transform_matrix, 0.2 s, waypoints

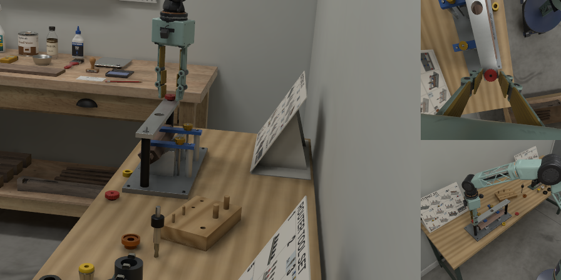R 852 106 1058, 0 0 -100, -74 67 -1, 51. Camera 386 -1908 1558, 28 91 -30, 96 -27 6
matrix: -0.674 -0.739 0.003 0.852 -0.739 0.674 -0.005 0.106 0.001 -0.006 -1.000 1.058; gripper: 0.051

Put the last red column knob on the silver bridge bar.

matrix: -0.675 -0.738 0.005 0.852 -0.738 0.675 -0.004 0.105 0.000 -0.006 -1.000 1.062
